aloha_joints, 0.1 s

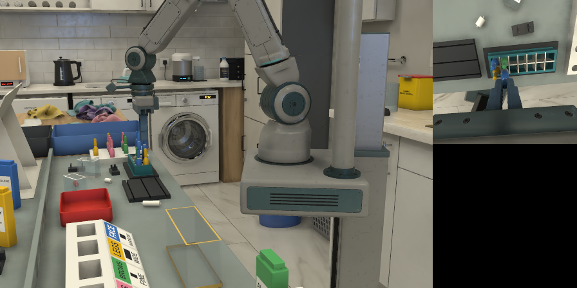R joints -20 19 -27 121 12 42 -38, 467 -23 121, 0 -1 -100, 40 -92 1, 7. Torso joints 537. Base. Camera 110 1258 381, 11 -97 -21, -99 -11 -1
[-0.357, 0.323, -0.472, 2.120, 0.205, 0.740, -0.658, 0.07, 0.537, 0.000, 0.000, 0.000]

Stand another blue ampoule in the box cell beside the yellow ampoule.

[-0.351, 0.329, -0.468, 2.122, 0.212, 0.733, -0.666, 0.04, 0.537, 0.000, 0.000, 0.000]
